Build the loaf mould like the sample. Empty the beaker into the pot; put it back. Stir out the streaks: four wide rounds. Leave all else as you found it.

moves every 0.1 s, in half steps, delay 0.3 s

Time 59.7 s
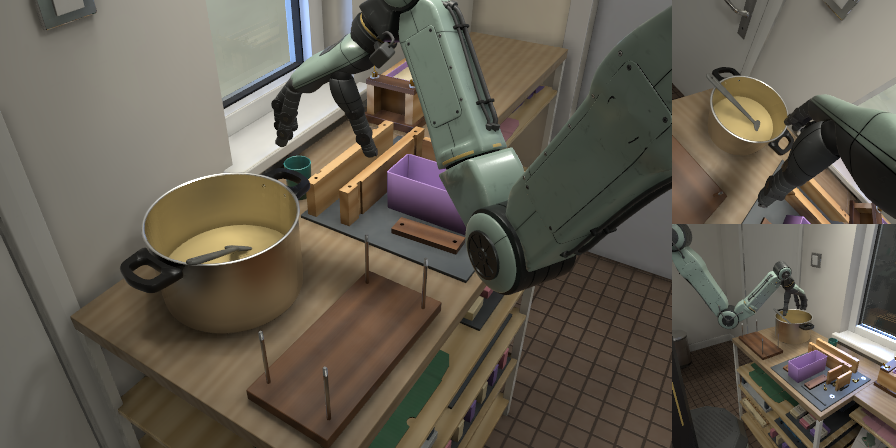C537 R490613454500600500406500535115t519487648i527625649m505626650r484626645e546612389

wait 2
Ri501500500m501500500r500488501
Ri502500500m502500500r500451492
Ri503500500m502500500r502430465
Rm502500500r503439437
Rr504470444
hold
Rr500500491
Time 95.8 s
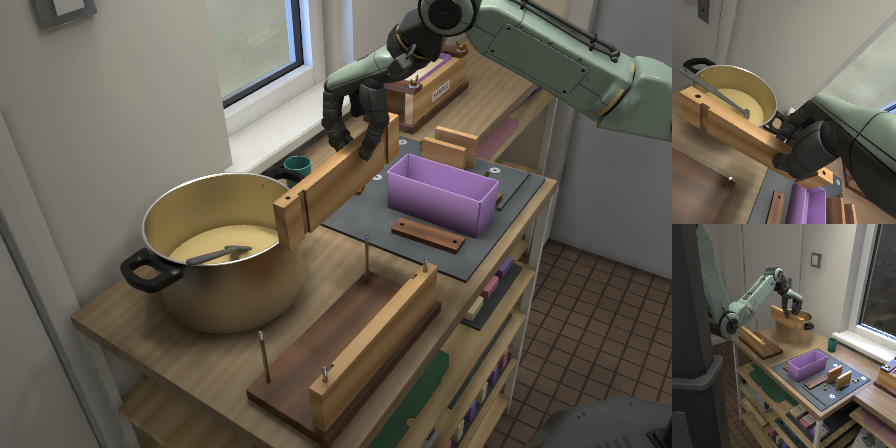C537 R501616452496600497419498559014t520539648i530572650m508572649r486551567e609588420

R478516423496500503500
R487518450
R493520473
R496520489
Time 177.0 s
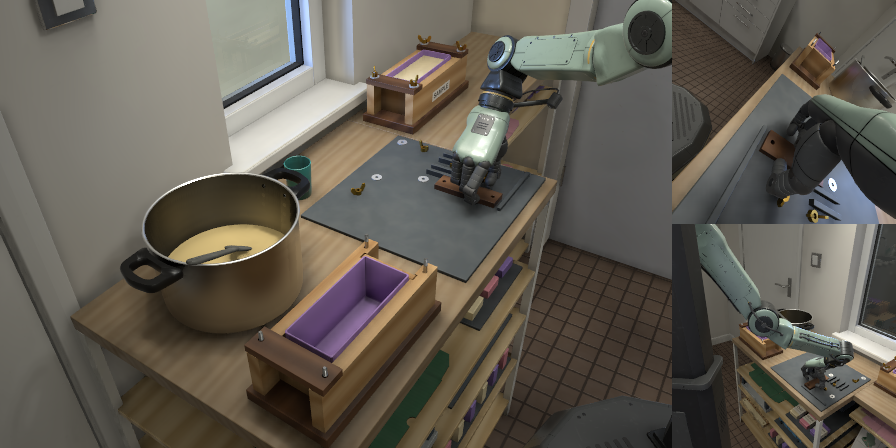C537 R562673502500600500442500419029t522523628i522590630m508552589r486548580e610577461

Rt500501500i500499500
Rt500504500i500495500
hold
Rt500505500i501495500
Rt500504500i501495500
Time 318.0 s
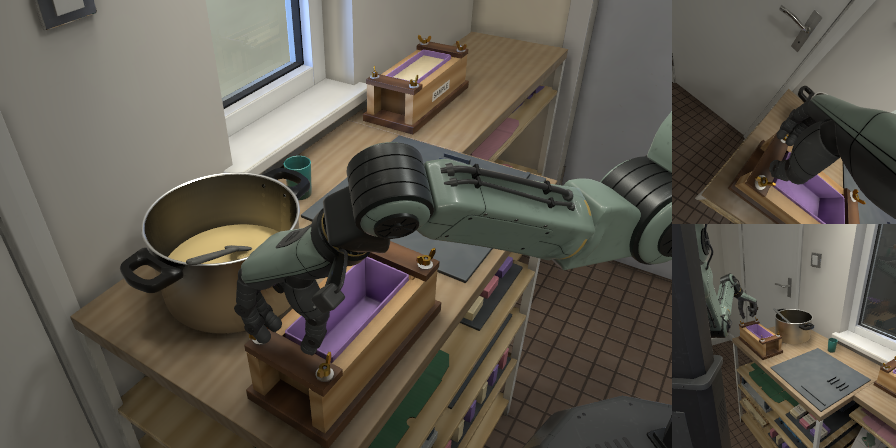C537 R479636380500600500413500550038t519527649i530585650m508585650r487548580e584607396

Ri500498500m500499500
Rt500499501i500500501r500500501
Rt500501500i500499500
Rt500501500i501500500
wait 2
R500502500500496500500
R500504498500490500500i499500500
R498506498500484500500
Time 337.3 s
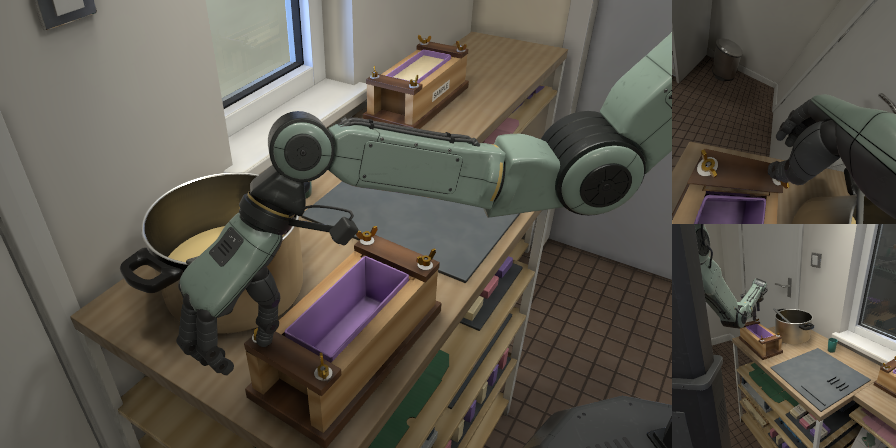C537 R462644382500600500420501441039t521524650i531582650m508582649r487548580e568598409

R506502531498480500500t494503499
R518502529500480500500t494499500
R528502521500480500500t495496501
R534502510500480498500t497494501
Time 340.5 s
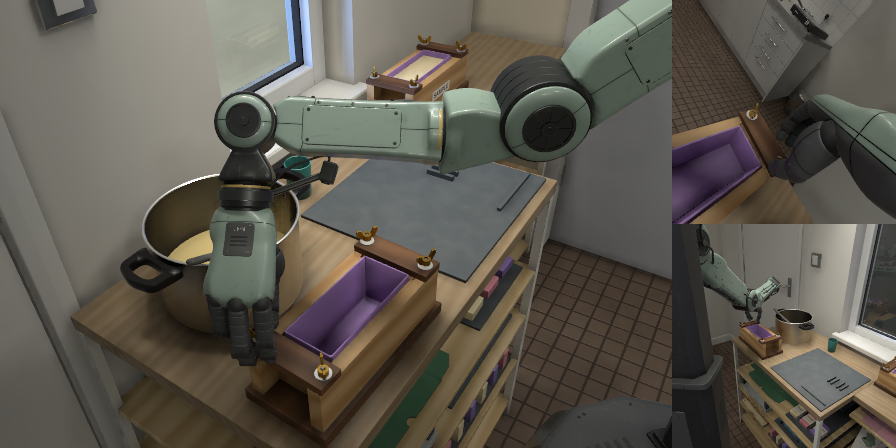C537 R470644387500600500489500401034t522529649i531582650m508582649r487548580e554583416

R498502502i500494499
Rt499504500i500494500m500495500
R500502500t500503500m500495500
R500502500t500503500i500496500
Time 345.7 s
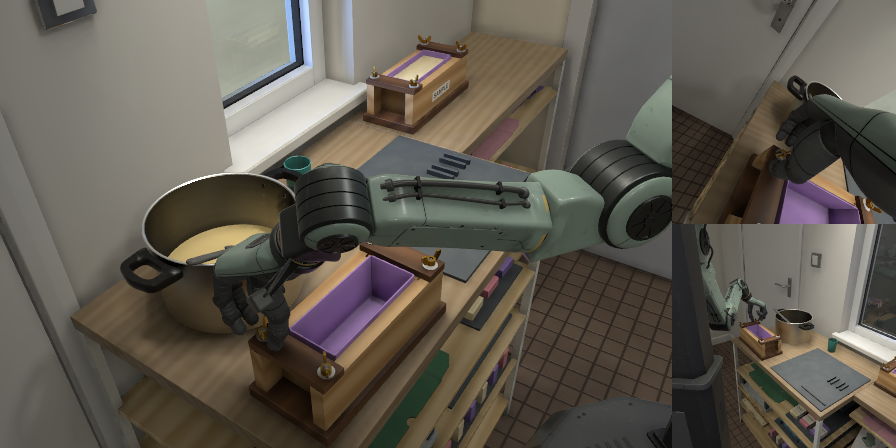C537 R468644390500600500424500565035t520528649i531582650m508583650r487548580e576602397

Rt500498500
hold
hold
R500486500
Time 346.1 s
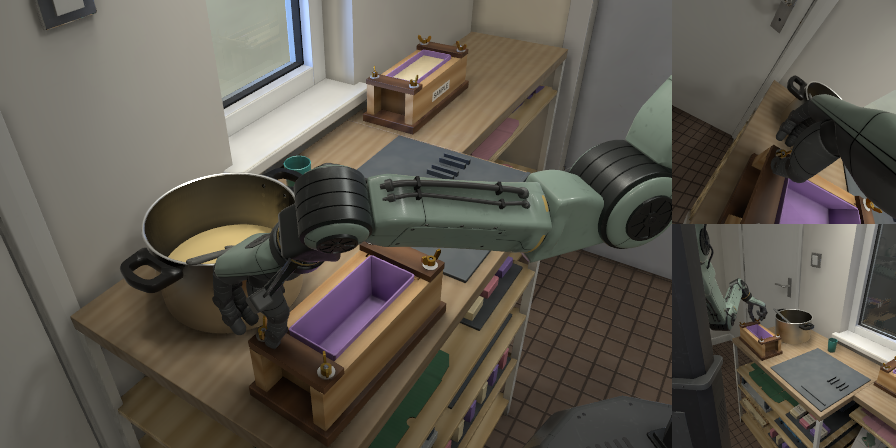C537 R468644390500600500424500565031t519532648i531582650m508583650r487548580e576602397

R501472504
R507464515
R518466531
R531470557
R543476577
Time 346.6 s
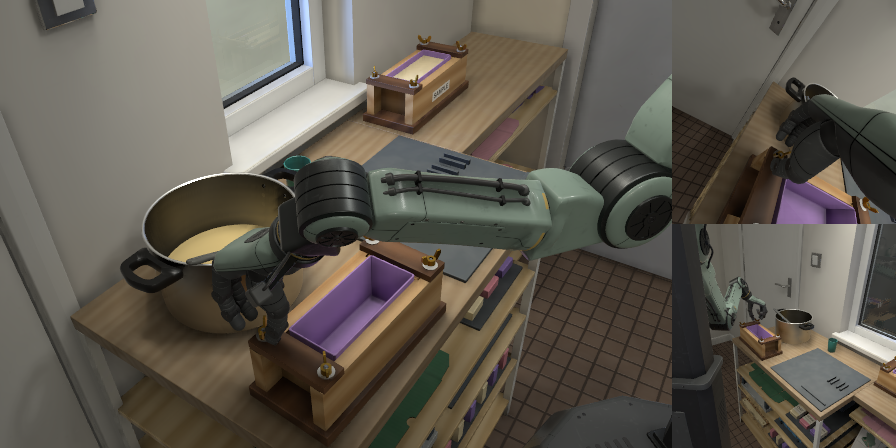C537 R468641391500600500424500565032t519531648i531582650m508583650r487548580e575602397

R549482591
R550488592
R552494594
R552498594
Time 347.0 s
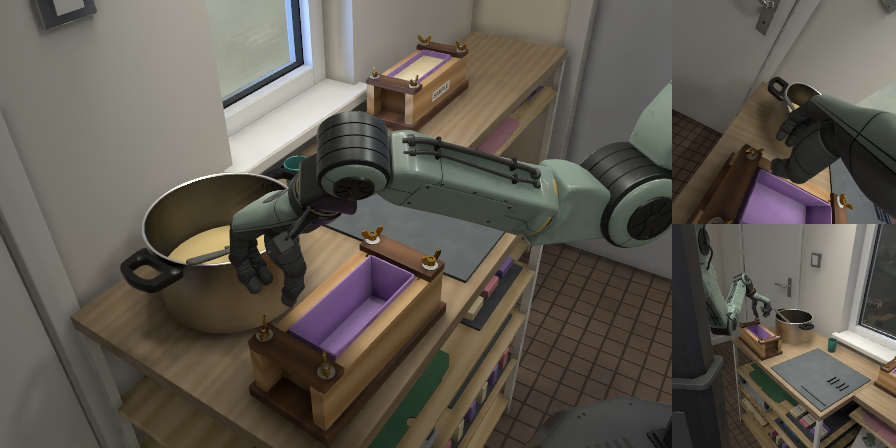C537 R475635402500600500424500565032t519531648i531582650m508583650r487548580e580606403

R550500594
R550500592
R549500589
R544502581
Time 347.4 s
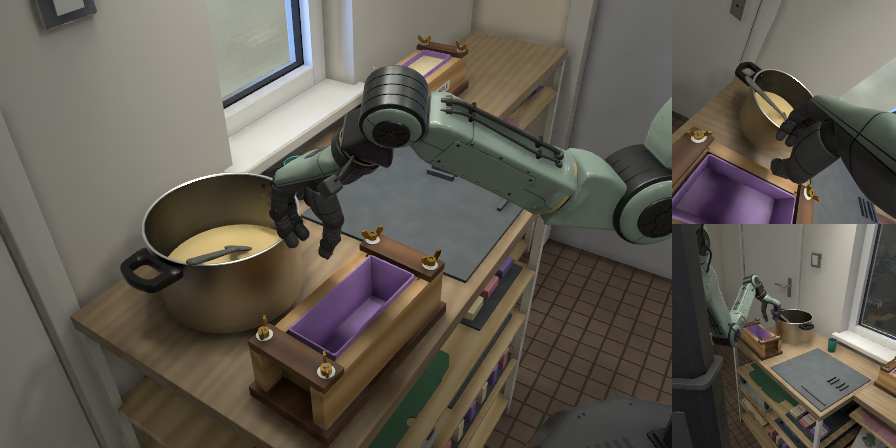C537 R486633423499600500424500565032t519531648i531582650m508583650r487548580e590612411

R534506563
R522510541
R510514521
R503514508
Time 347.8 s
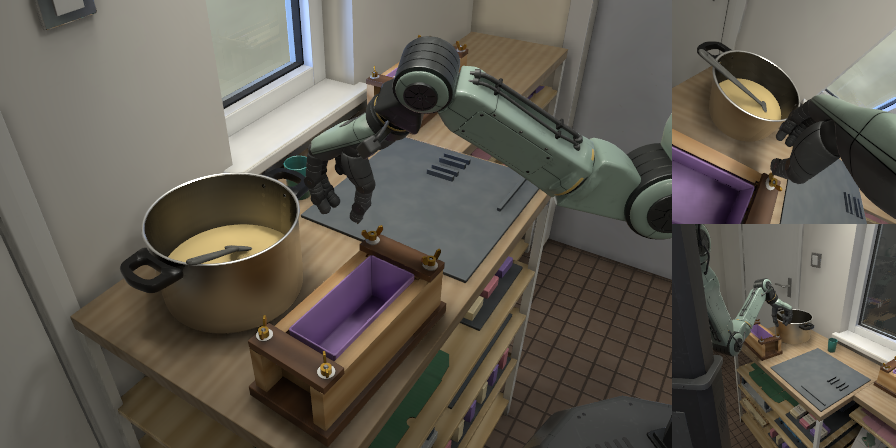C537 R497633442500600500424500565032t519531648i531582650m508583650r487548580e599615418

hold
hold
R500500498
hold
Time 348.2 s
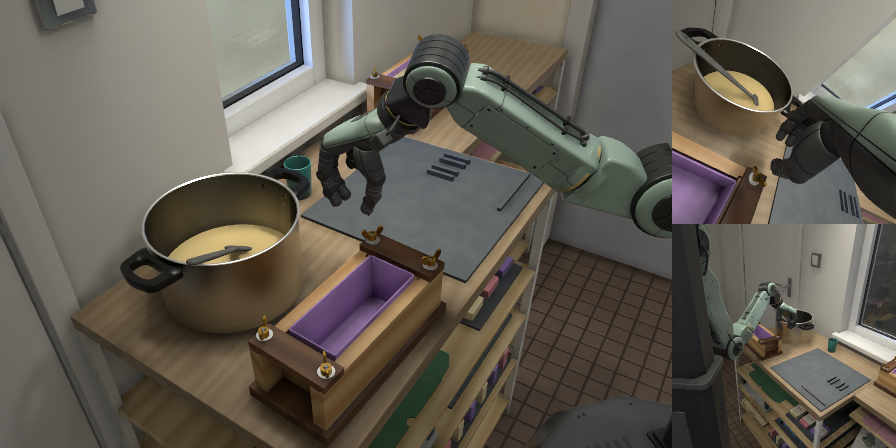C537 R500636448500600500424500565032t519531648i531582650m508583650r487548580e602616419

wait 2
R500504500
R500510500
R500512498
R500512498
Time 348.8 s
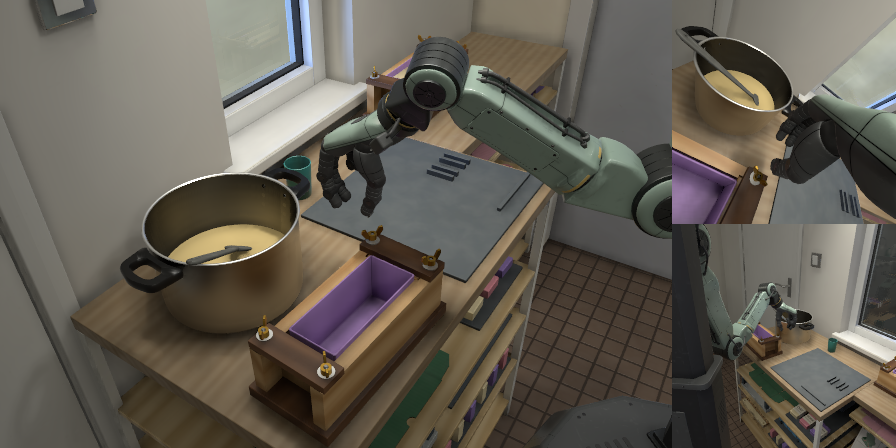C537 R500636448500600500424500565032t519531648i531582650m508583650r487548580e602616419

R500516500
R500522500
R502522500
R502518500500498500500
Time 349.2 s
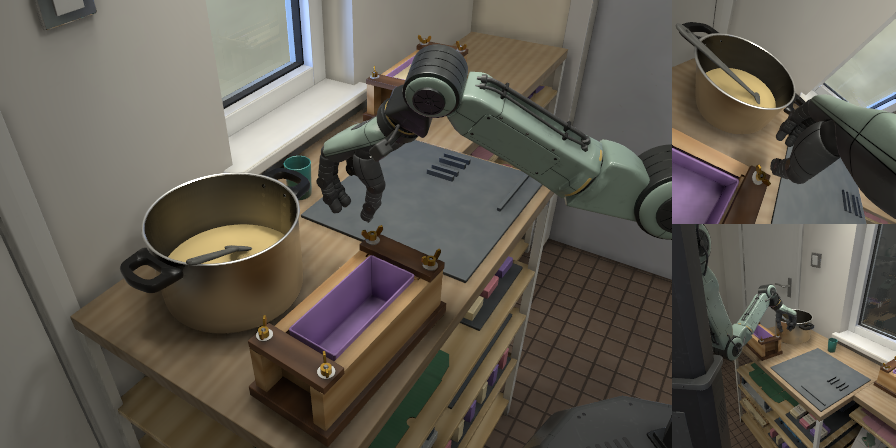C537 R500639448500600500424500565032t519531648i531582650m508583650r487548580e603617419

R512510498500492500500
R524504496500484500500
R526500487500482500500
R522500478500480500500
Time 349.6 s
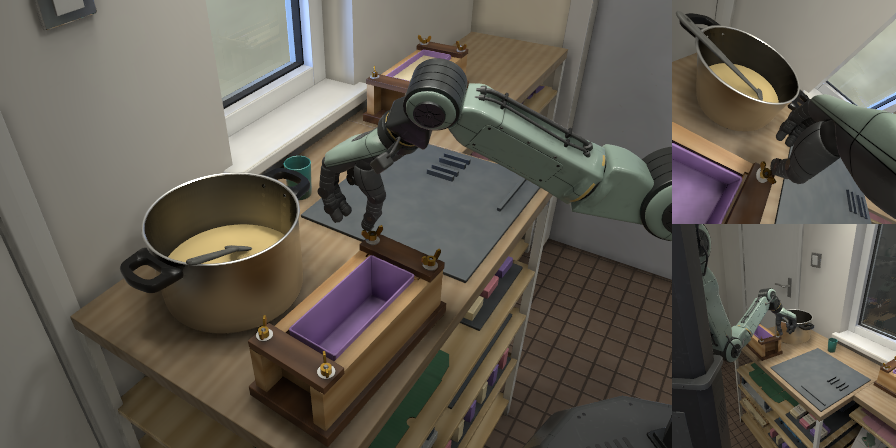C537 R500643448500600500423500564032t519531648i531582650m508583650r487548580e605617419

R514502467500480500500t501497501
R501500463500482500500t501496501
R488500466500482500500t502496501
R478500471500480500500t502497501
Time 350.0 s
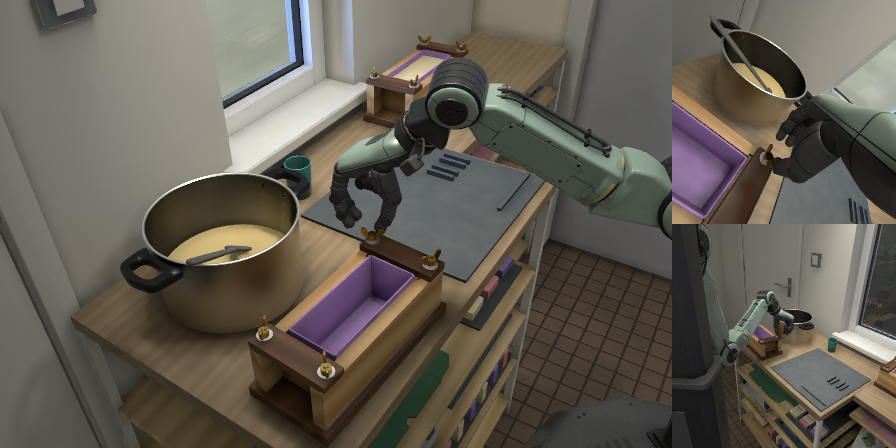C537 R505643445500600500415500552030t518533648i531582650m508583650r487548580e611619418

R470500481498480500500t503499500
R466500492498482500500
R469498506500482500500t503502500
R474498515500482500500t502504500
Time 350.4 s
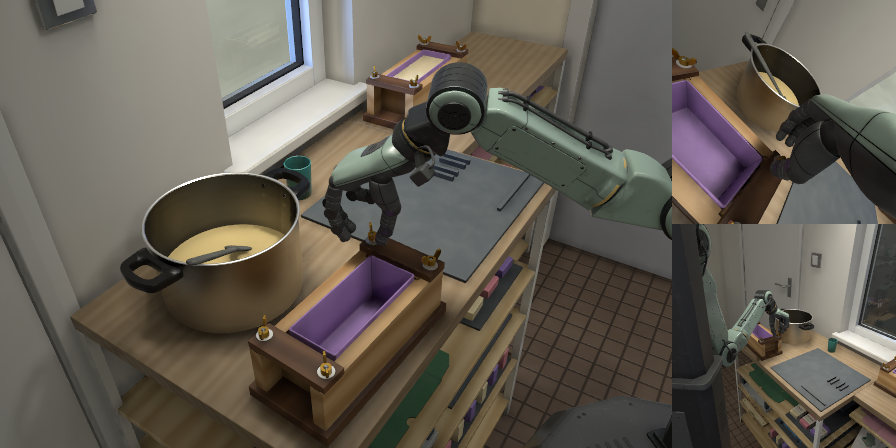C537 R503643438500600501409500541035t518528649i531582650m508583650r487548580e611619417

R484498523500482500500t501505500
R495500527500480500500t500507499
R507500527500480502500
R517500525500482502500t495505499
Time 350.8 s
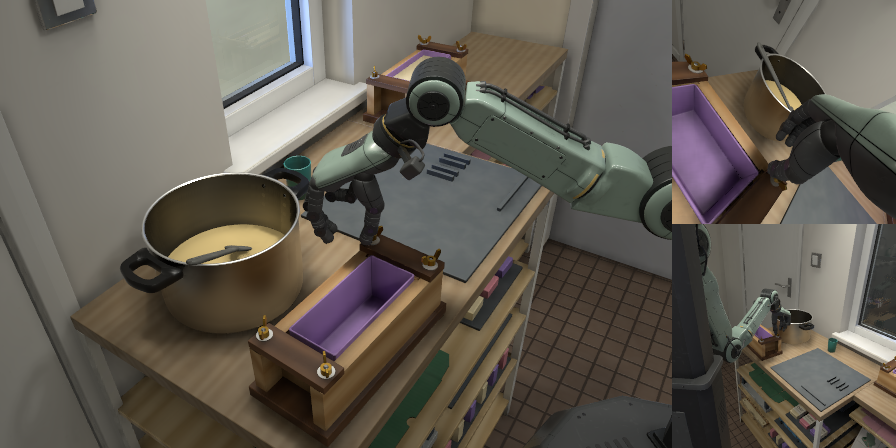C537 R496643439501600500403501526037t522526650i531582650m508583650r487548580e605617419

R527500515500482500500t493503499
R533502504500480500500t492500499
R533504492500480500500t493496500
R531504478500480498500t496494501
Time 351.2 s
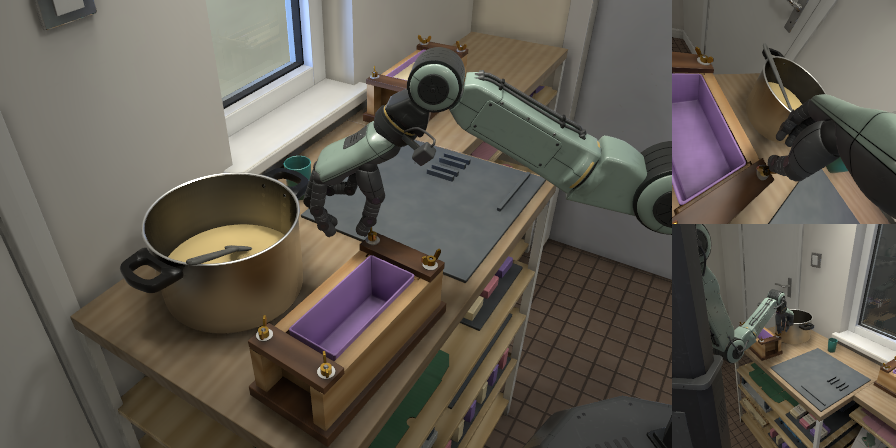C537 R498643444500600500401500512028t525535648i531582650m508583650r487548580e605617422

R520502468500480498500t498492501
R508500464500480500500t501493501
R495500464498482500500t503494501
R484500468498482498500t505497501
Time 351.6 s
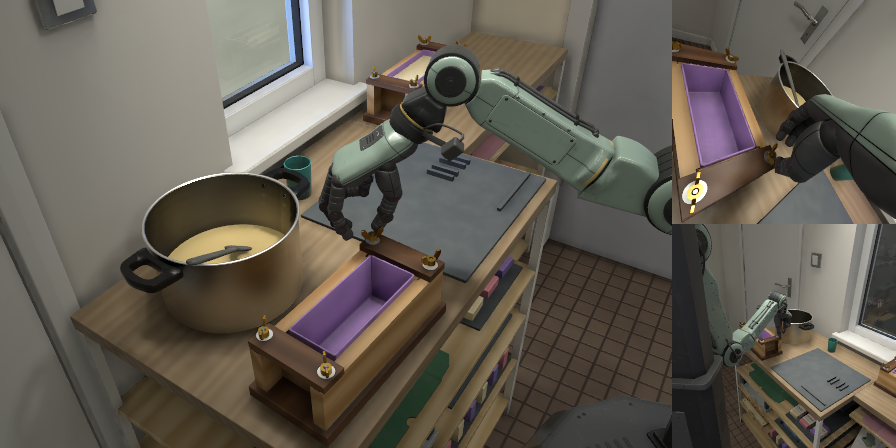C537 R504643441500600500400500496029t515534648i531582650m508583650r487548580e609618422

R476500478500480500500t506499501
R470500489500480500500t505502500
R470500502500482500500t504504500
R474498513500482500500t502506499
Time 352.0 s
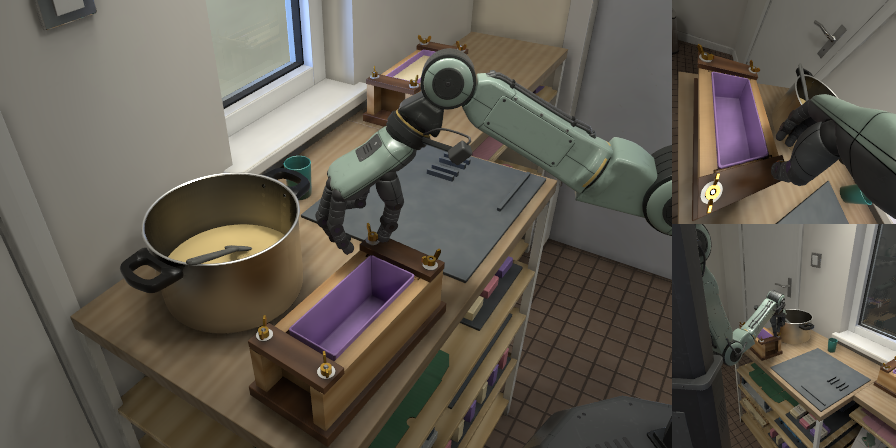C537 R502643434500600500402500481038t516525649i531582650m508583650r487548580e608618422

R484500521498482500500t500507499
R493500528498482502500t497507499
R505500529500480502500t496506499
R517500527500480500500t494504500
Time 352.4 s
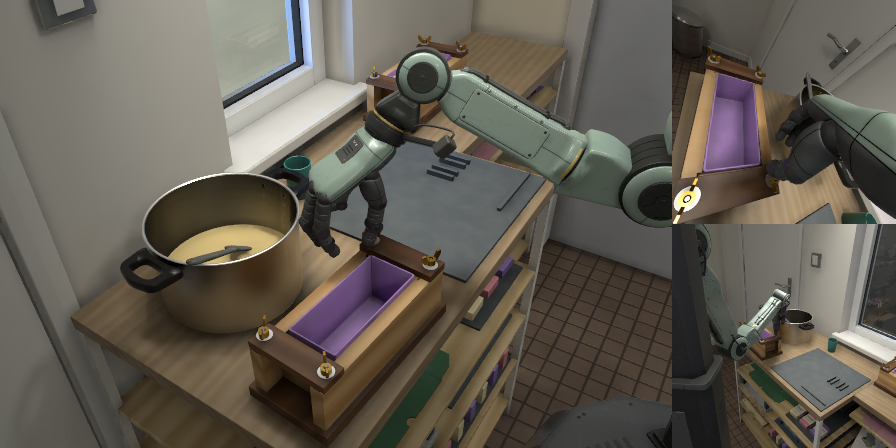C537 R497643434501600500406501467037t524526649i531582650m508583650r487548580e601616424

R528502519500480500500t493500500
R534502508500480500500t493496501
R535502493500482498500t496493501
R533502482500482498500t499492501
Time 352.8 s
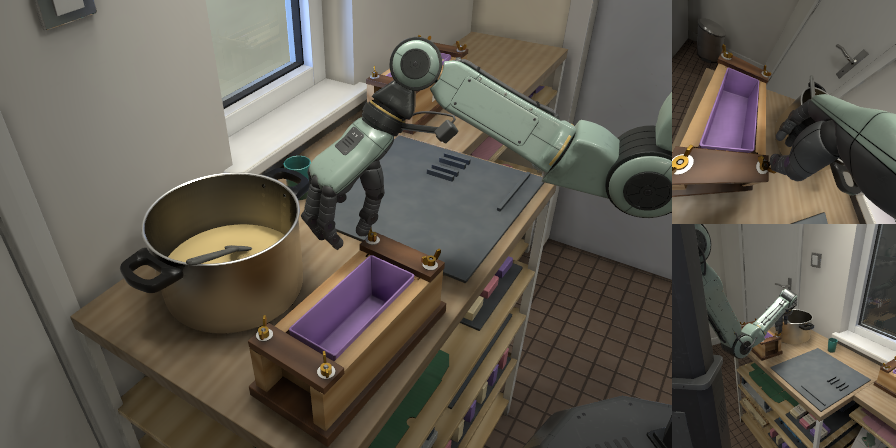C537 R498643440500600500411500454026t522537648i531582650m508583650r487548580e598614428

R525502473500480500500t501492501
R512500467500480500500t503494501
R500500465500482498500t505497501
R488500468500482498500t506500500
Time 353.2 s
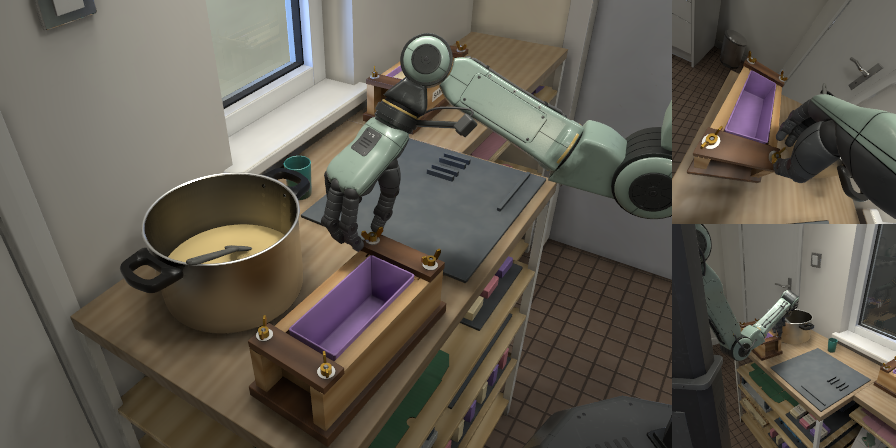C537 R505643438500600500419500441031t514532648i531582650m508583650r487548580e601615428

R479498475500480500500t506503500
R473498487500480500500t504505499
R472500501500482500500t502507499
R474500511498482500500t500507499
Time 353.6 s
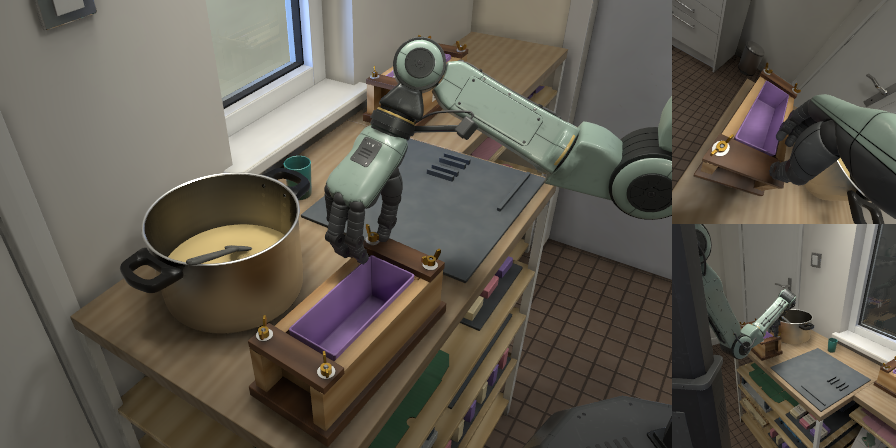C537 R505643431500600500429500430039t518524649i531582650m508583650r487548580e599615427

R482498522498482500500t498506499
R491500530500480500500t496504500
R506500531500480500500t495502500
R518500529500482500500t494499500
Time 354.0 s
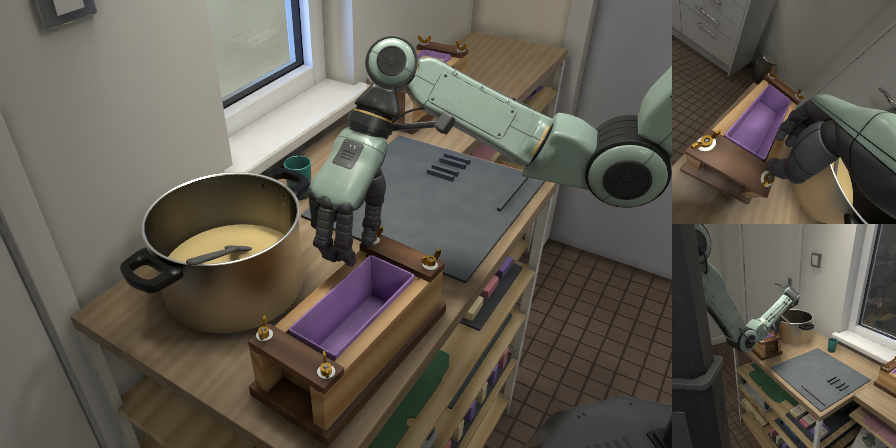C537 R499643431501600500440500420033t524530649i531582650m508583650r487548580e591611430

R527502524500490500500t495495501
R531502515t496493501
R533502502t498491502
R531502490t501491502
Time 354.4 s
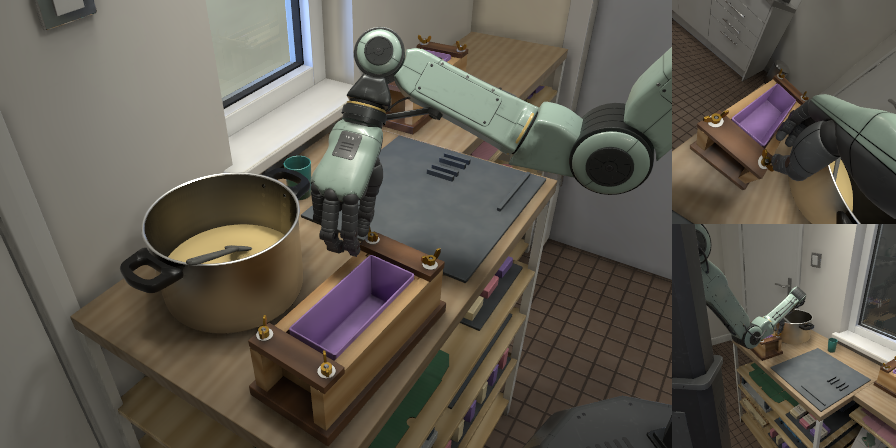C537 R501643436500600500451500413025t520538647i531582650m508583650r487548580e587608433

R523502480t503491502
R515504473t506493501
R509502480t507498500
R503500493500500500500t507502500
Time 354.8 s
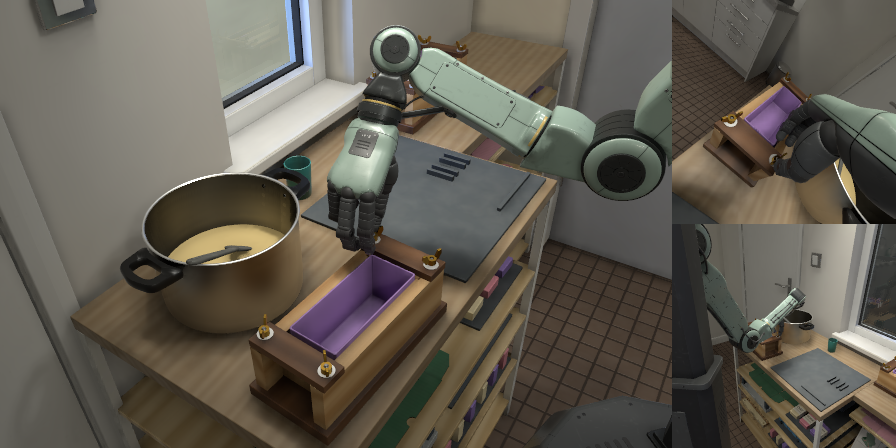C537 R506643436500600500452500412033t513530649i531582650m508583650r487548580e591611433

R501502504t506505499
R500502512t505507499
R497502519t504508499
R497502525t502507499
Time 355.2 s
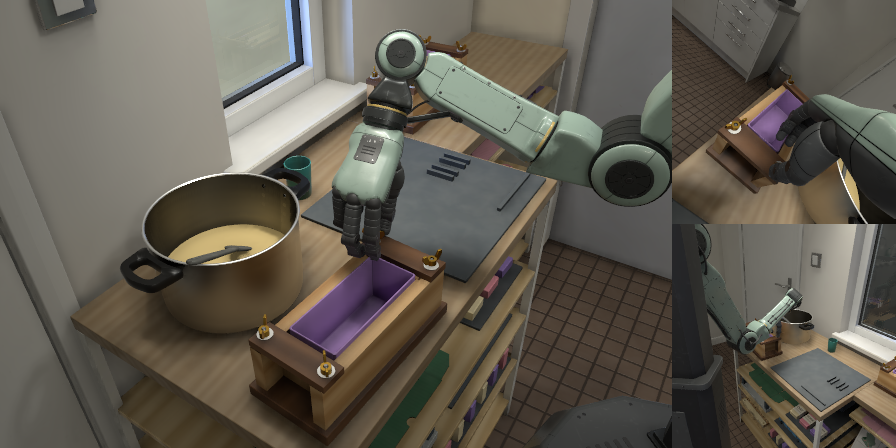C537 R508643433500600500452500412041t518522649i531582650m508583650r487548580e593612431

R496502523t499503500
R497502517t497500500i500498500m500498500
R499502508t497502501i500494500m500495500
R500502502t498503500
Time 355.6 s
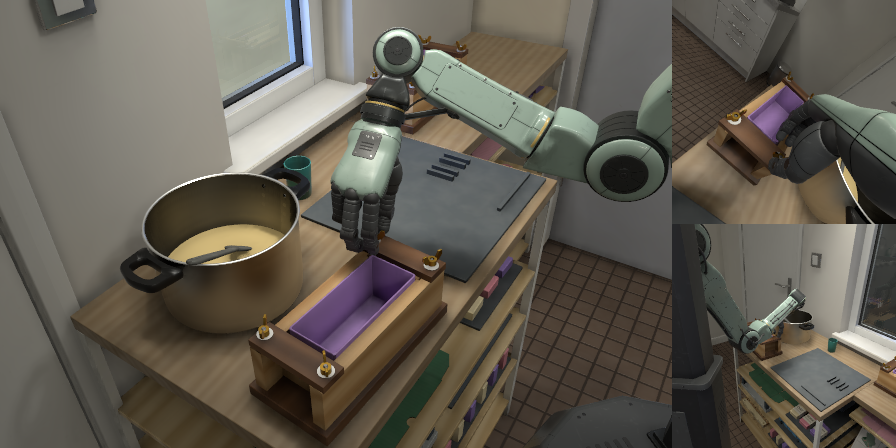C537 R507644438500600500452500412032t523531648i531582650m508583650r487548580e592611433

R500504500t499504500i500494500m500495500
Rt500505500i500494500m500495500
Ri500494500m500495500
Rt500504500i500494500m500495500
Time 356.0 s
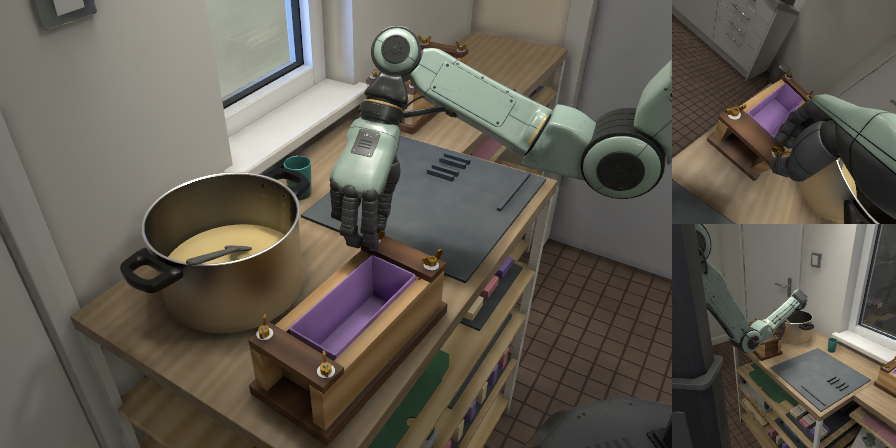C537 R507644439500600500452500412025t520533649i531576650m508578650r487548580e592610434

Rt500505500i500494500m500495500
Rt500505500i500493500m500495500
Rt500505500i500493500m500495500
Rt500507500m500495500
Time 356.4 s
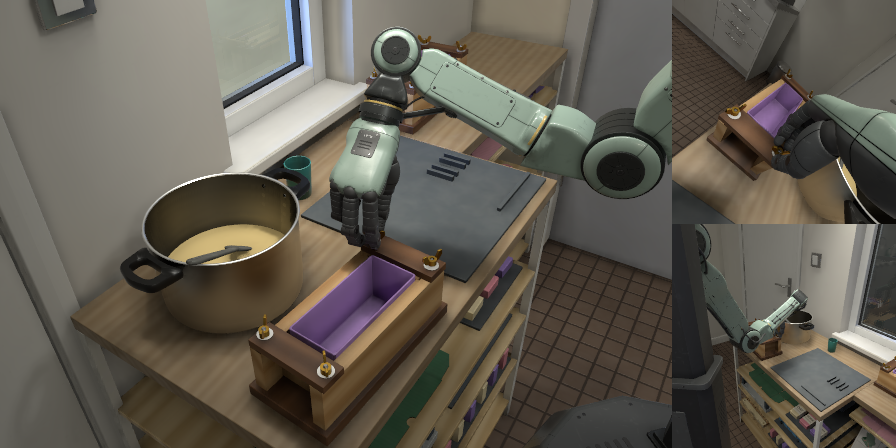C537 R507644439500600500452500412016t520537649i531571650m508573650r487548580e592610434

Rt500503499i499497499m500499499
Rt501513496i498493497m500495497r500500498
Rt502523491i497488495m499490495r500500496
Rt503531487i496485493m499487493
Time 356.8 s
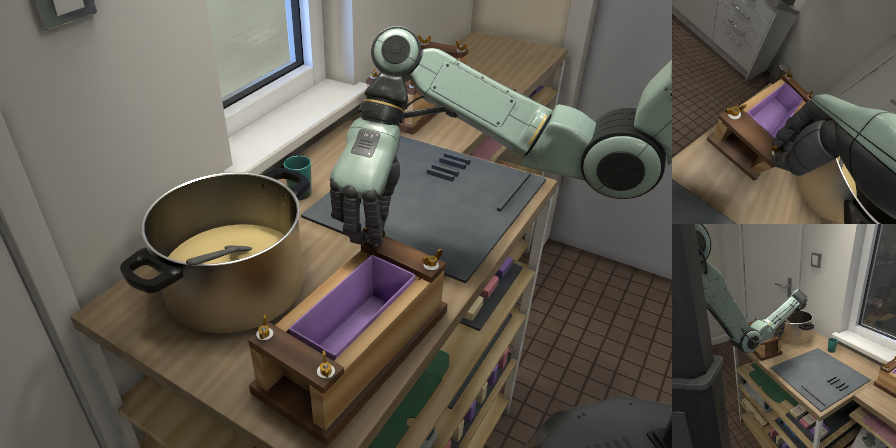C537 R507644439500600500452500412007t520540650i532565651m508568651r487548580e592610434

R500502500500506500500r500500496
R498502500500532500500i496485494m499485493r500500497
R498502498500560500500t503528489r500500497
R498502500500572500500m499484492r500500497
R498502500500574500500
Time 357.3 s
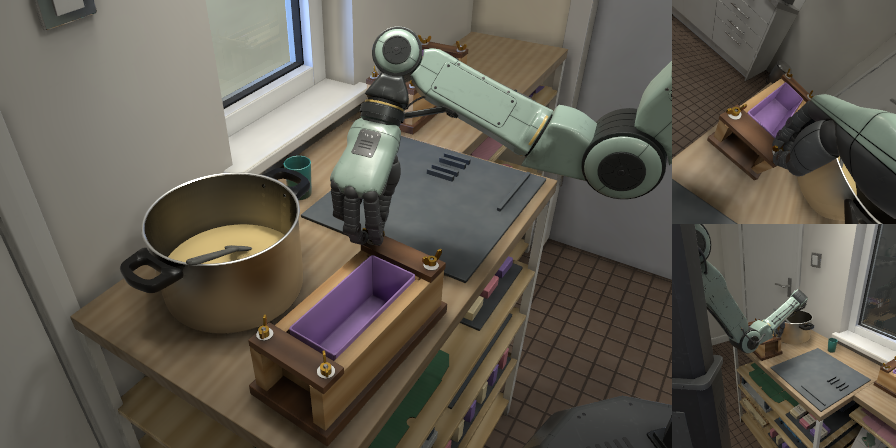C537 R507644439500600500450500413004t520543648i530563650m508568650r487548576e592611433

R498502500500574500500t505528489i497487494r500501497
R498502500502574502500
R498502500502574502500r500501497
R498502500500574500500
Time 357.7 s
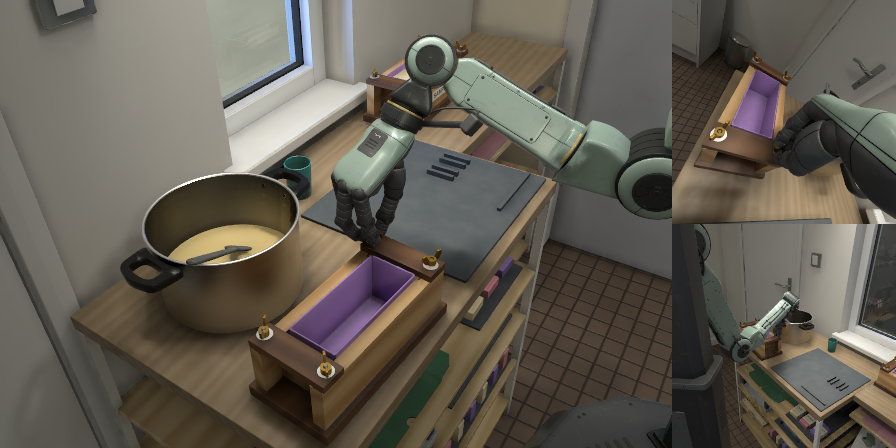C537 R507644439501600500415500447003t518543648i530561650m507568650r487549572e604616427

R498502502500570500500t507528489i497490496r500501498
R498502502502568502500m499482491r500502499
R500502502502570502500
R500502502500570500500
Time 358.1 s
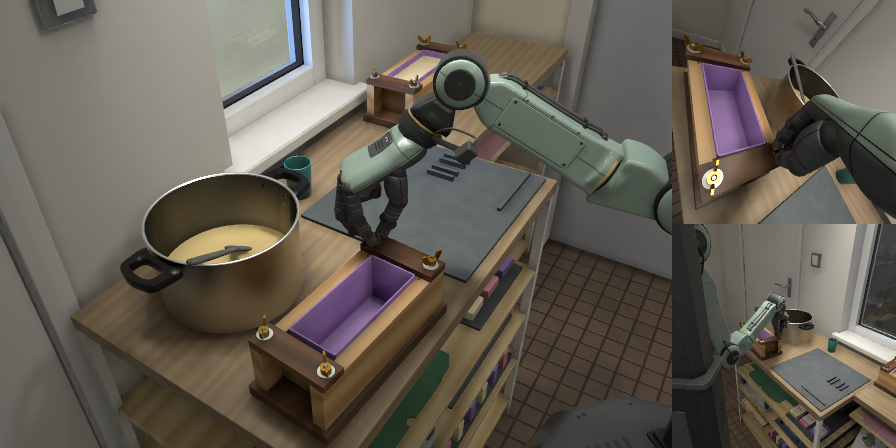C537 R507644439501600500400501499002t516543648i531559649m508569650r487550569e613619421

R500502502500570500500t510528489i498493497m499480490
R500502502500572500500
R500502500502574500500
R500502498502576498500t511528489i498494497m496479489
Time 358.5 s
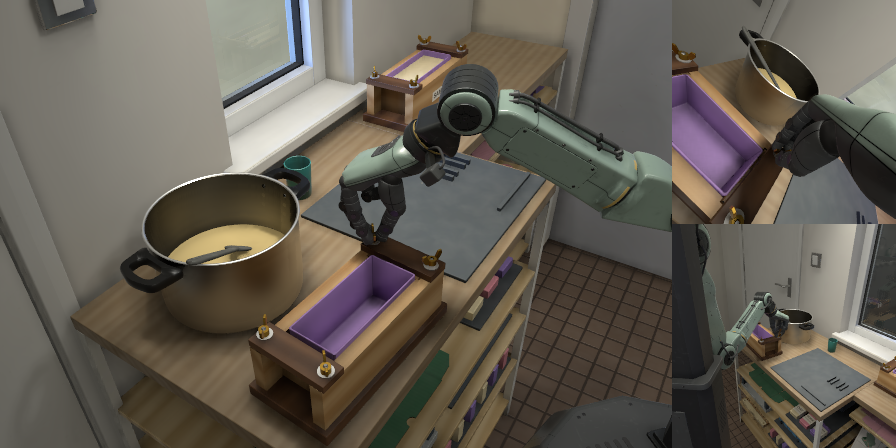C537 R507644439500600500413500549002t515543648i530558649m508570651r487552568e614620417

R500502498500558498500
R498502498500528500500t513528489i498496498m494478488
R500502500t507514496i499498500m495488495
Rt501500500i500501500m499500500
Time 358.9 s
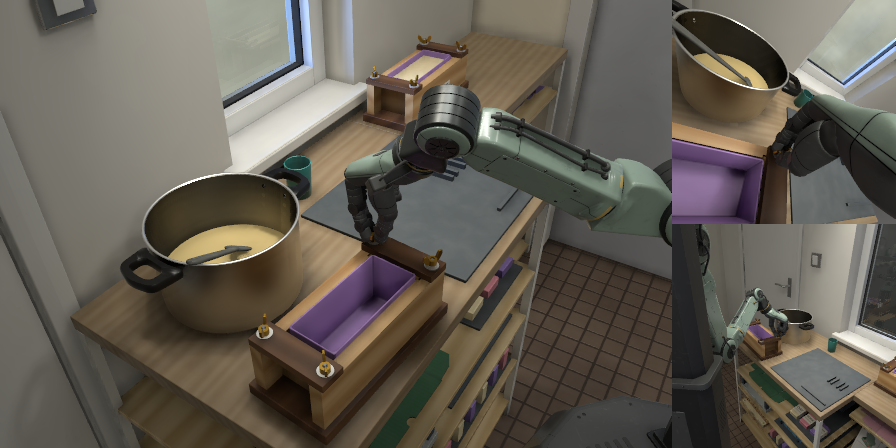C537 R507644439500600500451500587001t515544648i530557648m512570651r487552568e606618414

Rt500499500
Ri501501500m501500500
Rt501500500i501501500m501501500
Rt501500500i500502500
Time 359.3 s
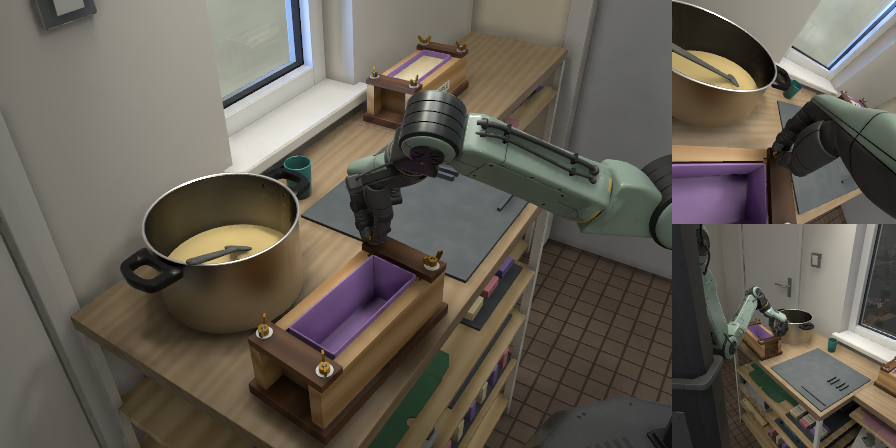C537 R507644439499600500462500592002t514543648i530557649m511571651r487552568e603617414

Rt502496500i501509501m501505499r500500501
Rt504491500i501514501m500508499r500498505
Rt506487500i500519501m498511499r500499506
Ri500518500m495511499r500499506
Rt503492501i500512501m496504500r500499506
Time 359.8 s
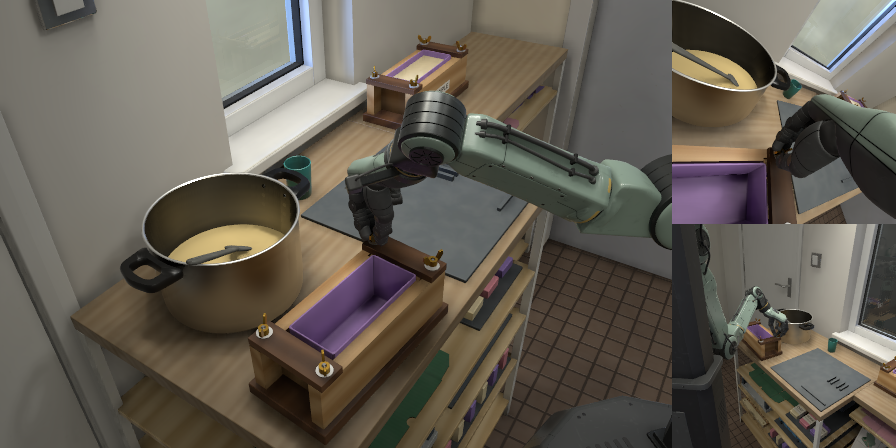C537 R507644439500600500462500593006t514541648i530560648m513573651r487552568e603617413

Rt501498501i500505501r500498505
Rt500501501m499498501r500499504
Rt500503500
Rt500504500m500499500
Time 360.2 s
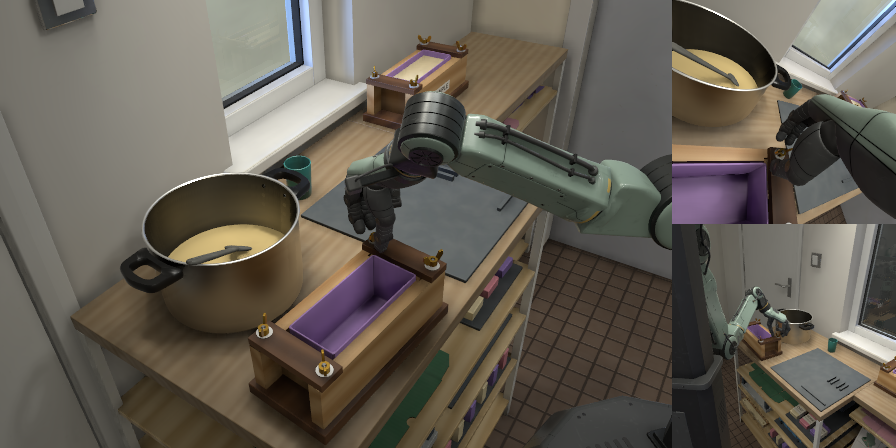C537 R507645439500600500462500593036t520528648i531581649m509585649r487550575e603617413

Rr500500501
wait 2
R500486500t499501499
R502470500
R513456495t500499500
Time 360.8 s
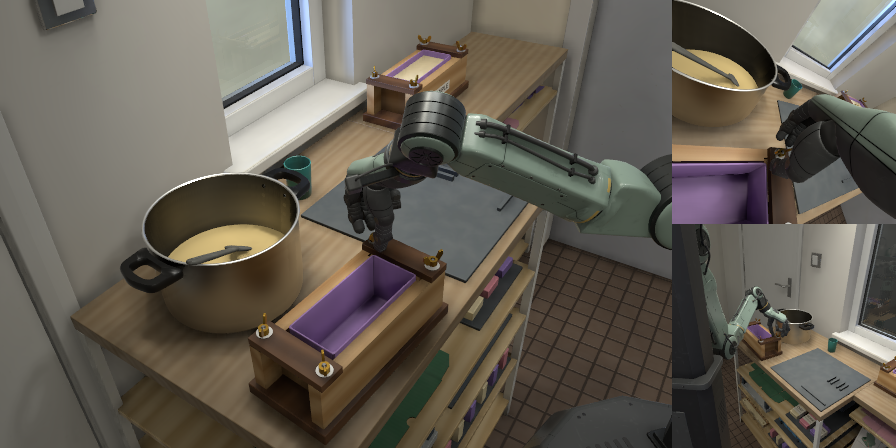C537 R507644439500600500462500593033t520530649i531582650m508582650r487549580e603617414

R530448488
R548462483
R557482479
R555498480
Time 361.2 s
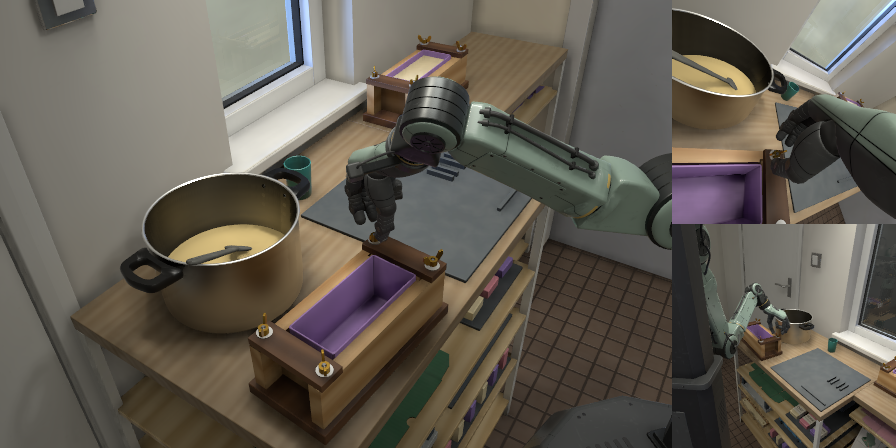C537 R508639439499600500462500592032t519531648i531582650m508582650r487549580e602617413

R546506483
R527514491
R510518498
R502512500
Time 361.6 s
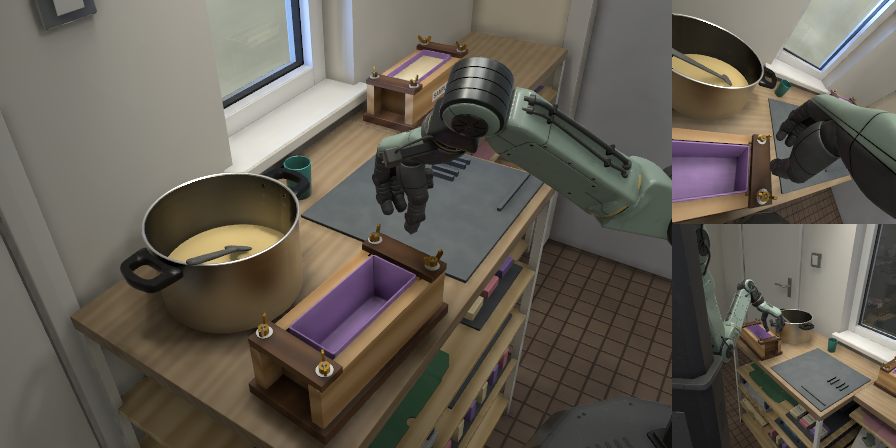C537 R519633435499600500462499592033t519530649i531582650m508582650r487549580e610619412

hold
hold
hold
hold
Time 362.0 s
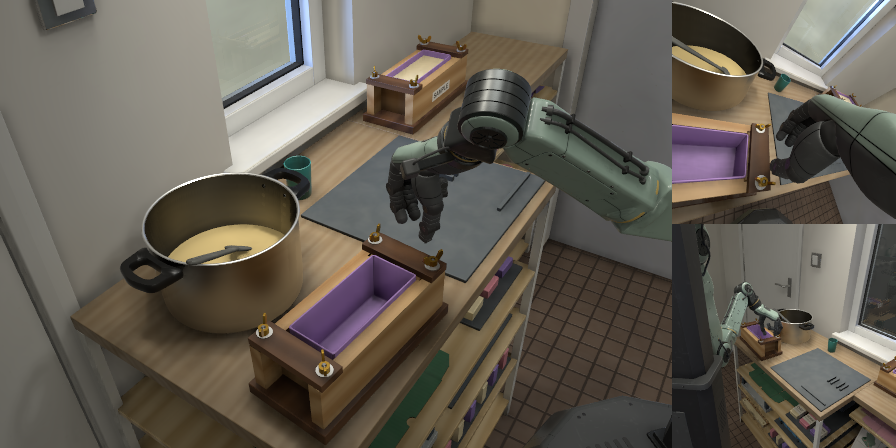C537 R523636434500600500462500593033t519530649i531582650m508582650r487549580e614620412

R500504500
R500508500
R500510500
R500512500
R500518500
R502524500
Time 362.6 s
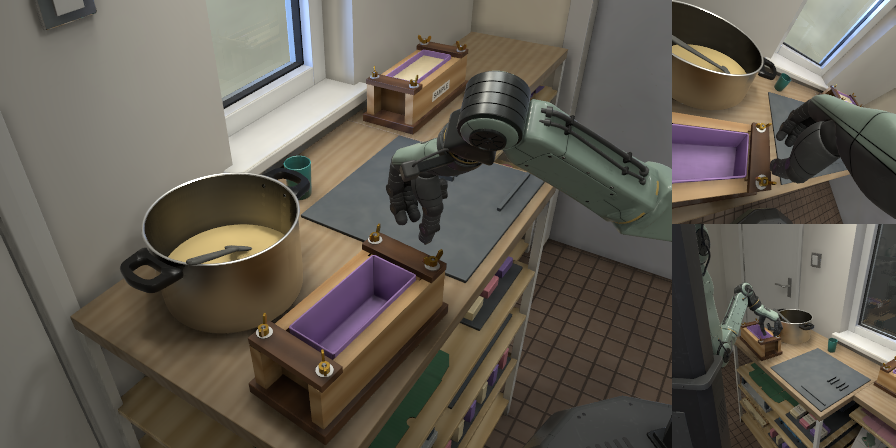C537 R523637434500600500462500593033t519530649i531582650m508582650r487549580e614620412

R502522500
R502516500
R510508500500492500500
R521504502500482500500
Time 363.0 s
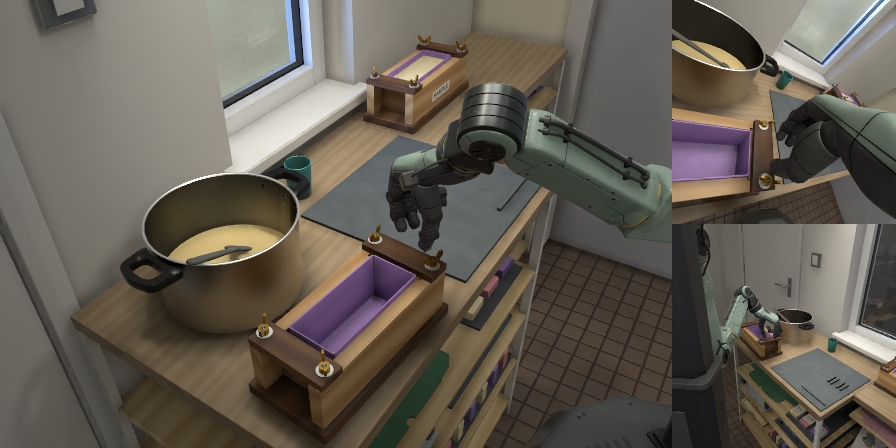C537 R523641434500600500462500593033t519530649i531582650m508582650r487549580e616620413

R526502495500478500500
R524500485500478500500
R515500473500478500500t498497500
R506502466500478500500
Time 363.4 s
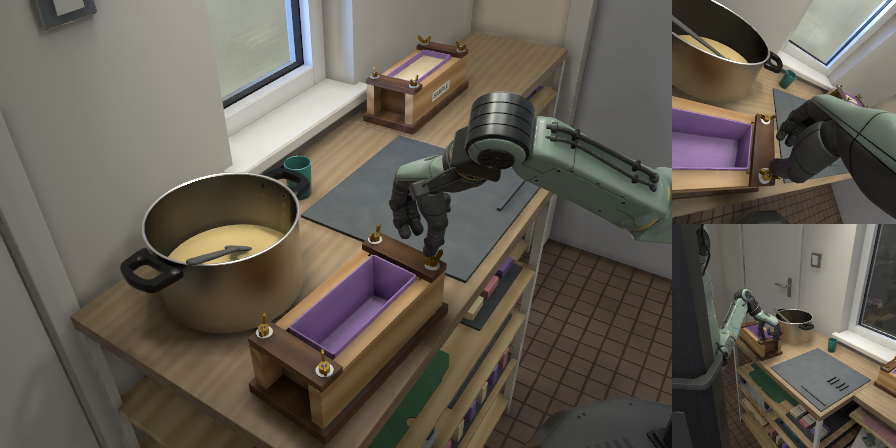C537 R525643434500600500456500590032t520530649i531582650m508582650r487549580e621621413

R493502465500478500500t499496500
R484500468500478500500t500496501
R475500476500478500500t501496501
R468500483498478500500t503497501
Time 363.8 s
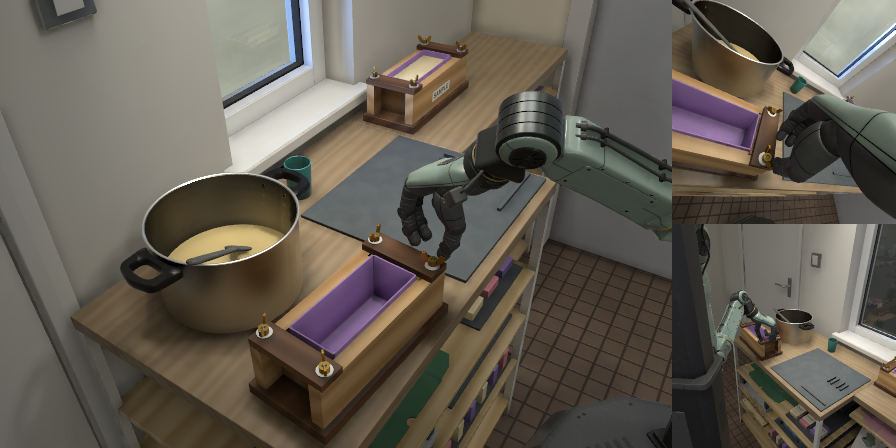C537 R528643430500600500444500583030t519533648i531582650m508582650r487549580e628621413

R465500496498478500500
R467500508500478500500t504502500
R475498517500480500500t504504499
R484498523500480502500t503505499
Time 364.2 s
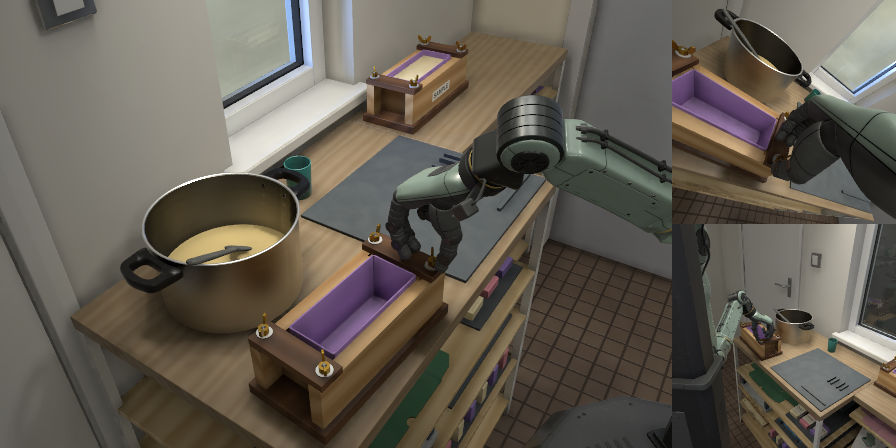C537 R524643423500600500429500570036t517527649i531582650m508582650r487549580e626621413

R495500527500478502500t501506499
R507500527500478502500t499506499
R518500521500478500500t497506499
R527500511500478500500t495504499
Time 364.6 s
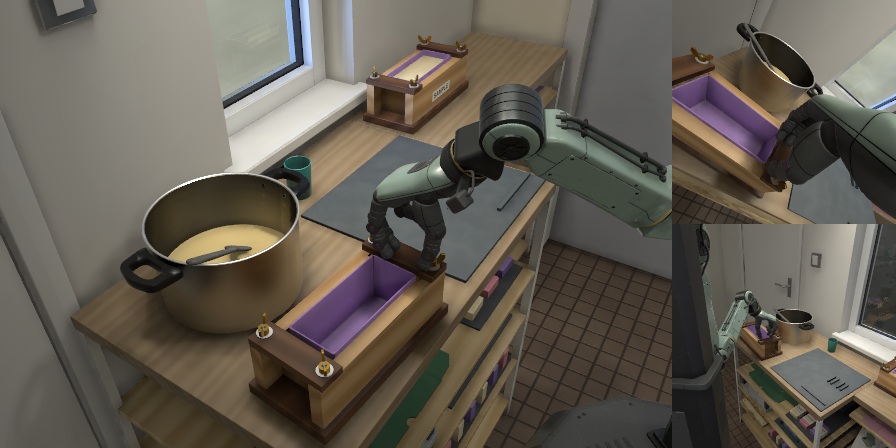C537 R518643426501600500418500557037t522526649i531582650m508582650r487549580e624621414

R531502500500478500500t494501500
R532502488500478500500
R526502477500478500500t496495501
R518502468500478500500t498494501
